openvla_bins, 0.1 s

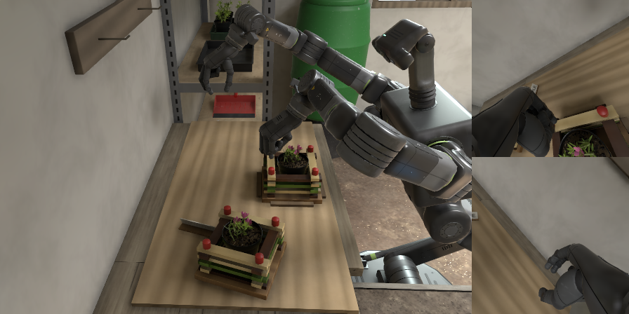R -54 -212 1187, 2 85 53, -97 14 -18, 35, tips 15 22 125, 24 72 126, 6 72 126, -10 40 66, -22 39 59. L 102 -6 1069, 2 85 53, 98 -14 17, 0, tips 21 -45 80, 17 -49 125, 6 -44 74, -10 -40 66, -22 -39 60. Base. Camera 709, -2 -85 -53

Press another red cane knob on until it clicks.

128 128 128 128 128 128 93 128 128 128 128 128 128 128 128 128 128 128 128 128 128 128 129 118 143 128 128 128 0 128 128 128 128 128 128 128 128 128 128 128 128 128 128 128 128 128 128
